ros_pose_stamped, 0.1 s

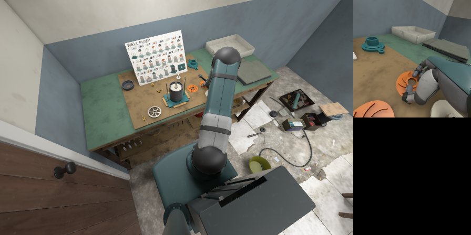R 609 -376 14, 49 16 -86, 31 -95 0, 15, tips 17 25 106, 17 67 108, 6 44 68. Base. Head -24 60. Camera 1 145 797, 46 -21 -86, -41 -91 0
pose: {position: {x: 0.6095, y: -0.3761, z: 0.0144}, orientation: {x: -0.952, y: -0.153, z: -0.263, w: 0.044}}
gripper: {position: 0.0152}
thumb: {thumb_x: 0.0171, thumb_y: 0.0250, thumb_z: 0.1064}
index: {index_x: 0.0173, index_y: 0.0668, index_z: 0.1076}
middle: {middle_x: 0.0062, middle_y: 0.0435, middle_z: 0.0682}
base: {forward: 0.0000, left: 0.0000, turn_left: 0.000}
head: {pan: -0.425, tilt: 1.042}

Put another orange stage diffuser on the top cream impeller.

pose: {position: {x: 0.6088, y: -0.3709, z: 0.0399}, orientation: {x: -0.951, y: -0.155, z: -0.263, w: 0.044}}
gripper: {position: 0.0135}
thumb: {thumb_x: 0.0171, thumb_y: 0.0257, thumb_z: 0.1055}
index: {index_x: 0.0173, index_y: 0.0644, index_z: 0.1064}
middle: {middle_x: 0.0062, middle_y: 0.0435, middle_z: 0.0683}
base: {forward: 0.0001, left: 0.0000, turn_left: 0.000}
